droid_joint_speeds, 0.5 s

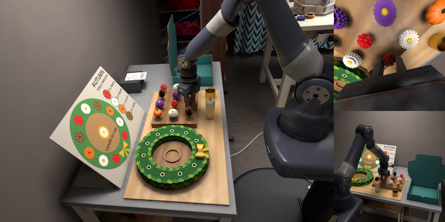R joints 20 43 93 0 44 9, 471 -151 70, -1 0 -100, -49 -87 0, 31. Torso joints 517. Base. Camera 368 629 695, 21 -74 -64, -98 -17 -12

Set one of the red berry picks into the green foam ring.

[-0.11, -0.38, 0.00, 0.00, 0.38, 0.32, 0.80, 0.000, 0.000, 0.000, 0.000]
